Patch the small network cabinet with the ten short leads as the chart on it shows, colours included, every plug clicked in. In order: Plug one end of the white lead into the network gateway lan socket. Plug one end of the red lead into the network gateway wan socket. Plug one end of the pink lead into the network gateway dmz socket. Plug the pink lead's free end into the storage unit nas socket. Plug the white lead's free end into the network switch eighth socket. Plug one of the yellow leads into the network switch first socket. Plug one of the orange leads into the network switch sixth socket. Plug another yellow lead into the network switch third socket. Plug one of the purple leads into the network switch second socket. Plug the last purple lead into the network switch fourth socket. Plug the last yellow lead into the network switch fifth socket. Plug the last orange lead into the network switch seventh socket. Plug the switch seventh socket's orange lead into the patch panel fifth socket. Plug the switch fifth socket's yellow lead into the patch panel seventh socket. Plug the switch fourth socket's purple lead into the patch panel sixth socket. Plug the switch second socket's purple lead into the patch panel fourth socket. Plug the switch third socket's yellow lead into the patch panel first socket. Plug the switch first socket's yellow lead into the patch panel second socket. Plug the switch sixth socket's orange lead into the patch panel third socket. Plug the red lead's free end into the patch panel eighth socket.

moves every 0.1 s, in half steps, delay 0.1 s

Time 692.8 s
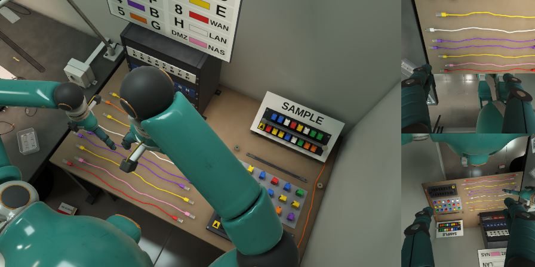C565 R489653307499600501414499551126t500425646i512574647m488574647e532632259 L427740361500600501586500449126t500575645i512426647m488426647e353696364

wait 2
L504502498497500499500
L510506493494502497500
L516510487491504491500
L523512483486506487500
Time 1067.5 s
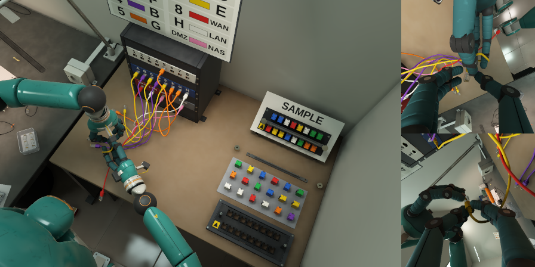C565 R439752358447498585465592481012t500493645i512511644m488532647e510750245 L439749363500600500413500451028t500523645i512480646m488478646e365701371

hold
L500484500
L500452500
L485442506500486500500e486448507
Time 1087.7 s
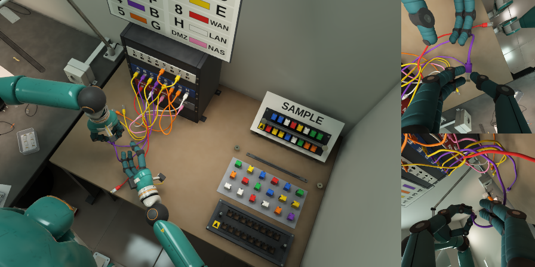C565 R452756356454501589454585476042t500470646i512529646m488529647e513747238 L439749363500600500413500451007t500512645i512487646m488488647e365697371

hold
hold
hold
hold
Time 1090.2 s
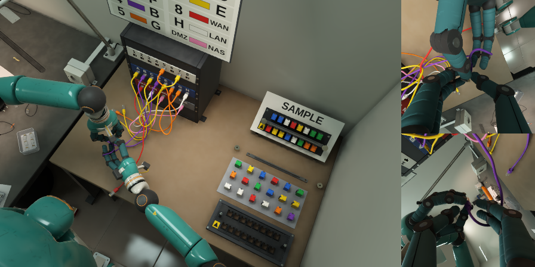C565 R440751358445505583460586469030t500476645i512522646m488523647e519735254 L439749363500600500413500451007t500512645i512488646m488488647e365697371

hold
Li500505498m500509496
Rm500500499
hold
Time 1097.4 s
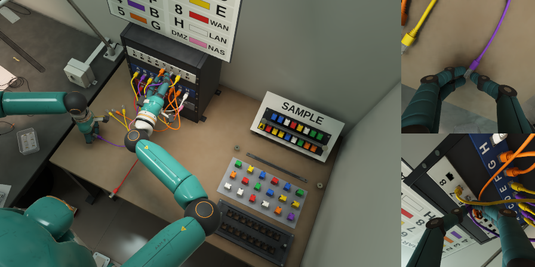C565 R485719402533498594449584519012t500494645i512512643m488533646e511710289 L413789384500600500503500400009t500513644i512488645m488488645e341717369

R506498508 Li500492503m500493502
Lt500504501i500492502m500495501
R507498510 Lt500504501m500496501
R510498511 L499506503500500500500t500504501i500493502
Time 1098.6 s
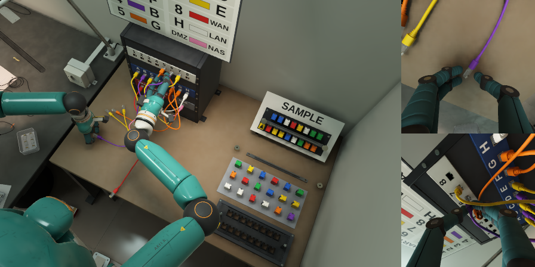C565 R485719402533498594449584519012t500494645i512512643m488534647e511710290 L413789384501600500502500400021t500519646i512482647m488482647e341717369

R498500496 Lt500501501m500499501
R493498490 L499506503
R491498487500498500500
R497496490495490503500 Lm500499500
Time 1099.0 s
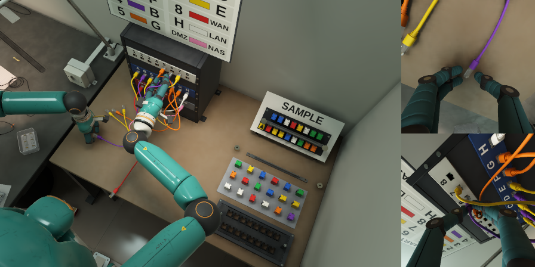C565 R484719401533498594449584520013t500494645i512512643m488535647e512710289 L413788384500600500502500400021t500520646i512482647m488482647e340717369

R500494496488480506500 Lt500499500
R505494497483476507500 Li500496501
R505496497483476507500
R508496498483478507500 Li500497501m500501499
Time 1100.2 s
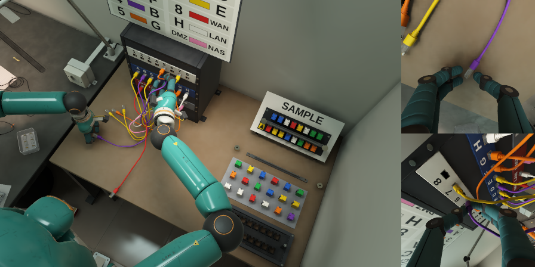C565 R485717399498523597441578480012t500494645i512512643m488533647e522693278 L413789385500600500503500400018t500518646i512482647m488483647e340717369

R504500507498512496500 Li500498501
R505498513497520495500
R505498513498516496500
R505498509
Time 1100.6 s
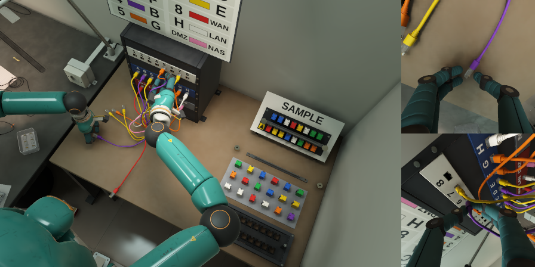C565 R486717401508524597441579485012t500494645i512512643m488534647e520692282 L413789385501600500503500400019t500519645i512482646m488483647e340717369

R507498505
R509496504
R511494503 Li500498502
R510494502502502499500
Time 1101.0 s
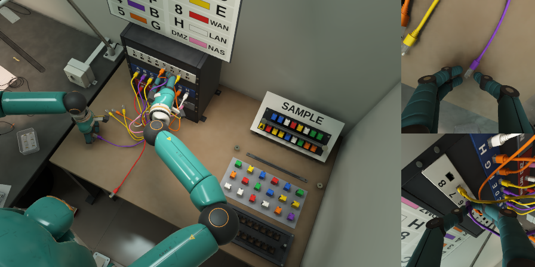C565 R486717401508524597441579485013t500494645i512512643m488536647e520692282 L413789385501600500503500400019t500519645i512482646m488482647e340717369

R506500503508510498500
R503504505518518495500 Li500498501
R500508509523522492500
R498510513525524491500
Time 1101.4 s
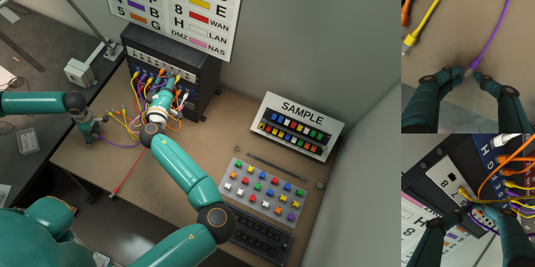C565 R486717401516516597442582496013t500494645i512512643m488537647e519696283 L413788385501600500503500400020t500519645i512482647m488482647e340717369

R498512514527524491500 Li500499501
R499512516524522490500e462548531
R503508514517516493500e474528523
hold
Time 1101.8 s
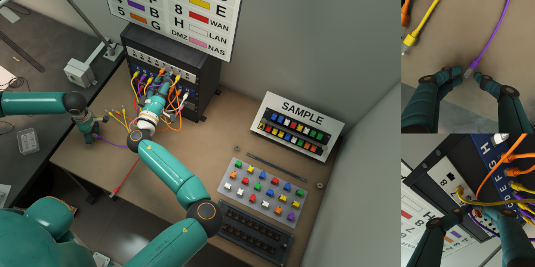C565 R485719402532498595449584519012t500494645i512512643m488533646e512708289 L413788385501600500503500400020t500519645i512482647m488482647e340717369

hold
hold
R502500504
R497500495 Li500499500
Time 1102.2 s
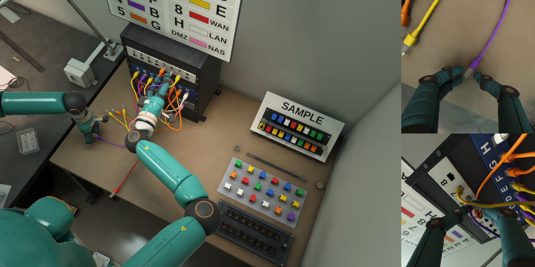C565 R485719402533497594449584520012t500494645i512512643m488534646e512709289 L413788385501600501503501400020t500519645i512482647m488482647e340717369

R494500489 Li500499500
R494498488500500500500 Li500499500
R497496490493490504500
R503496496487482505500 Li500499501
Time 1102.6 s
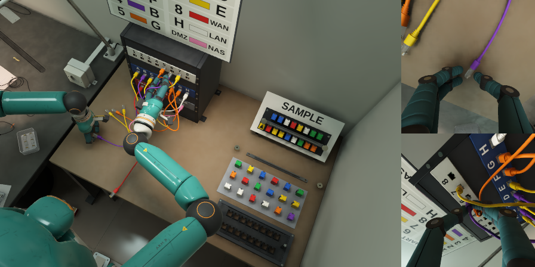C565 R484719400532498595449584519012t500494645i512512643m488534647e512709289 L413789385500600500503500400019t500519645i512483646m488482647e340717369

R505496497483478507500
R504496500481476508500 Lt500500501m500501500
R504496500483476507500
R504498500483478507500
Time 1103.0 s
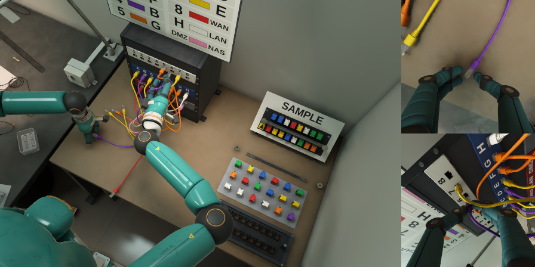C565 R484718400516511598443582500012t500494645i512512643m488533647e518702283 L413789385500600500503500400019t500518645i512483647m488482647e340717369

R504498500481478508500
R504496500484478508500
R504496500491486505500
Lm500499500
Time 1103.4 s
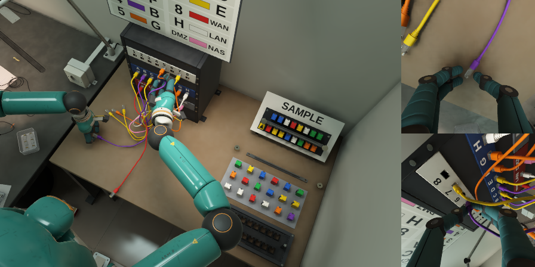C565 R485718399499523597440578481012t500494645i512512643m488533647e522693279 L413789385501600500503500400018t500518646i512482647m488483646e340717369

Lt500501500
hold
hold
hold
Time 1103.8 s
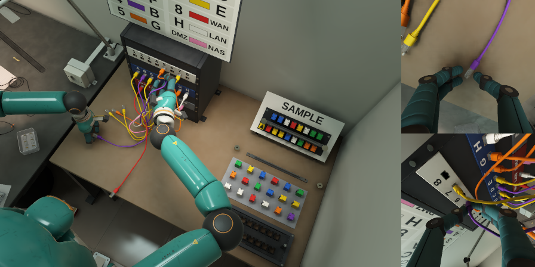C565 R485718399498523597441578480012t500494645i512512643m488533647e522692279 L413789385501600500503500400019t500518645i512483647m488482646e340717369

hold
R504500507497504499500
R507500514496508497500 Lt500501500
R506500515497508499500
R506500511
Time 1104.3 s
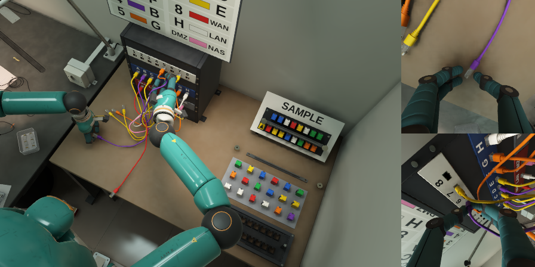C565 R486717401501524597441578481012t500494645i512512643m488533647e521691280 L413789385501600500503500400019t500518645i512483647m488482647e340717369

hold
hold
R506498503 Li500499500
R508496503
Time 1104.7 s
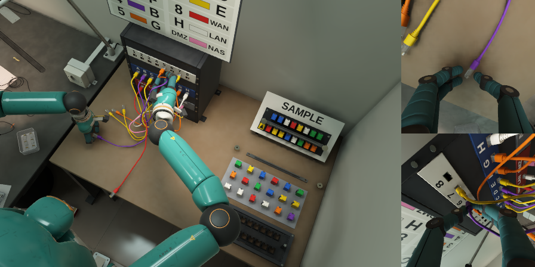C565 R486717402503525597440578482012t500494645i512512643m488534647e520690281 L413789385501600500503500400019t500519645i512483647m488482647e340717369

R510494502
R510496502502502499500 Li500499501
R506500503509508495500 Lt500501501m500501500
R503504505517516493500
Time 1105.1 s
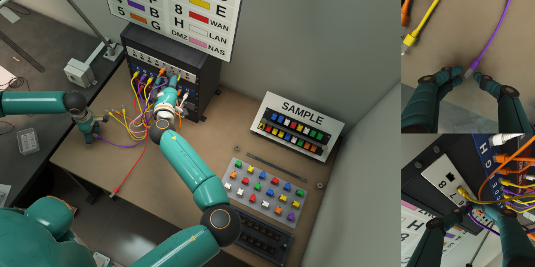C565 R487716402503524597440578483014t500494645i512512643m488537647e521691281 L413789385501600500503500400019t500519645i512482646m488482646e340717369

R500506509523522492500
R499508512527526491500
R498510513527526491500
R498510514525524491500
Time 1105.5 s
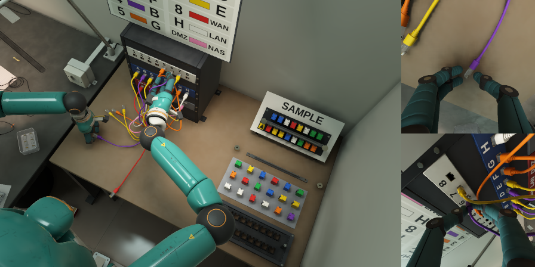C565 R486718402519508598444583504012t500494645i512512643m488534646e516704285 L413789385501600500503500400019t500518646i512482647m488483646e340717369

R501504515517516493500
R505500513
hold
Li500501500
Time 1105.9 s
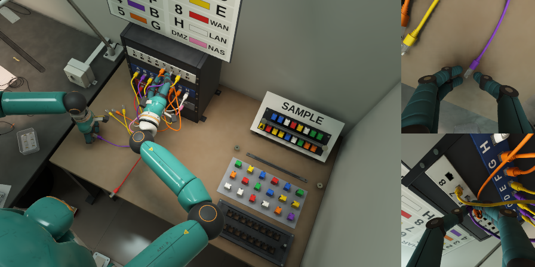C565 R485719402527499596448584516012t500494645i512512643m488534647e514709287 L413789385501600500503500400019t500518646i512482647m488483646e340717369

R506498511
R503498505
R500500500500500500500e502492499
R501498497491492505500
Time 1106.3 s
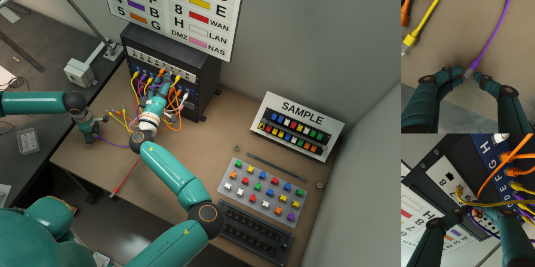C565 R485719402527499596448584516012t500494645i512512643m488534647e514709287 L413789385500600500503500400019t500519646i512482647m488483646e340717369

R503496496482482509500 Lt500501500
R505494497478478509500
R506492499475478509500
R506492499477478508500
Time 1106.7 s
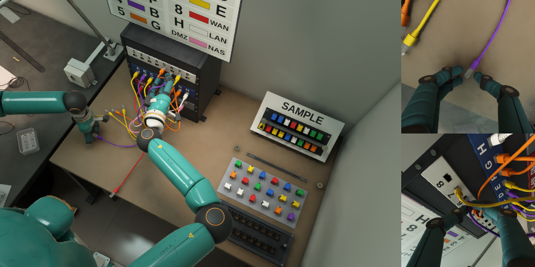C565 R486719401515513598442582498013t500494645i512512643m488535647e518702284 L413789385500600500503500400019t500519646i512483647m488483646e340717369

R507492501480480506500
R506494503487488505500
R506496503
R505496502
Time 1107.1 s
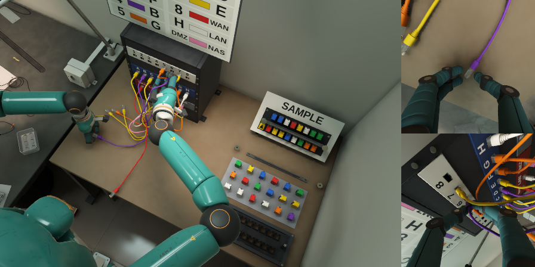C565 R486718402503525597440578481013t500494645i512512643m488536647e520691281 L413789385500600500503500400019t500519646i512483647m488483646e340717369

R506494499
R511492499 Lt500499500
R511492499
R509494500 Li500499500
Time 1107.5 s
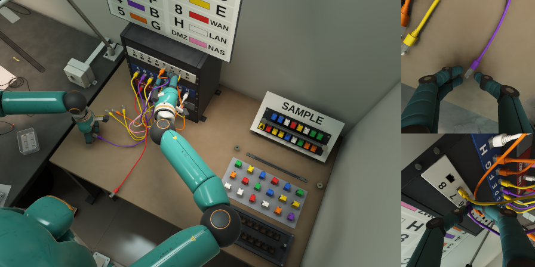C565 R487717402502525597440578481014t500494645i512512643m488538648e521690280 L413789385501600500503500400019t500519646i512483647m488483646e340717369

hold
hold
hold
Li500500501
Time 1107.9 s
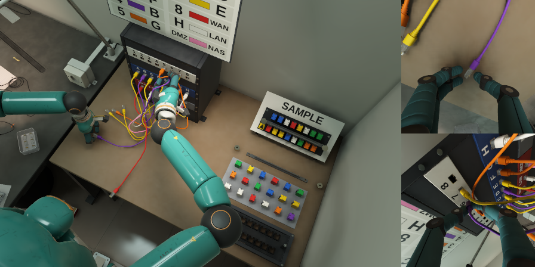C565 R488716401503526597440578481014t500494645i512512643m488538648e521689280 L413789385501600500503500400019t500519645i512482646m488483646e340717369

R503498501502502499500
R501500502510508497500
R499504503518516495500
R497506504520518494500
R498506505520518494500
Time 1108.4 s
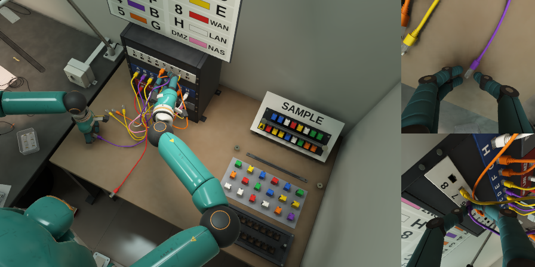C565 R487717401510518598441581491014t500494645i512512643m488538647e520697282 L413789385501600500503500400019t500519645i512482647m488483646e340717369

R499506507521520493500
R498508510520520492500
R498506510517516493500
R500506509513512495500
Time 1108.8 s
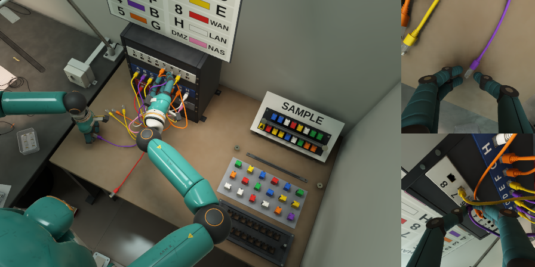C565 R486718402522504597446583509013t500494645i512512643m488536647e515707285 L413789385501600500503500400019t500518645i512482647m488483646e340717369

R500504509510510497500
R500502509505506497500
R502502508
hold
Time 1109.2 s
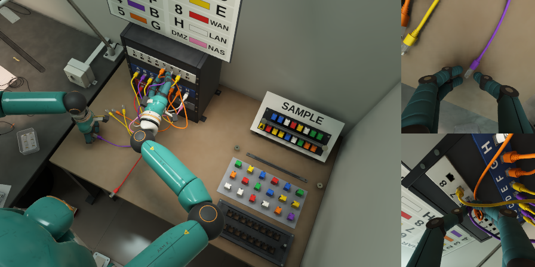C565 R486719403527499596448584516012t500494645i512512643m488534647e513709287 L413789385501600500503500400019t500518645i512482647m488483646e340717369

hold
R509502513
R515500519
R515500519 Lt500501500
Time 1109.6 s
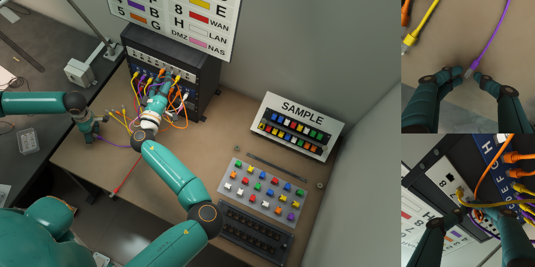C565 R486719403527499596448584516012t500494645i512512643m488533647e513709287 L413789385501600500503500400019t500518645i512482647m488483646e340717369

R516500518 Li500501500
hold
hold
Lt500499500
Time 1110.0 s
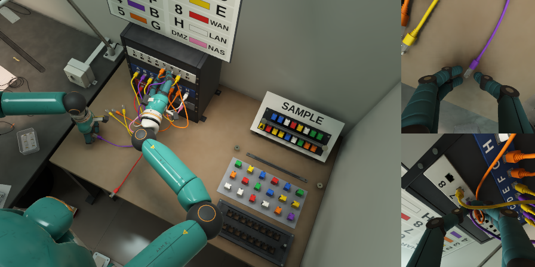C565 R487719404527499596448584515011t500495644i512513642m488533647e513709287 L413789384501600500503500400020t500519645i512482647m488483646e340717369

R515502515502502499500
hold
hold
R516502517
R516504518
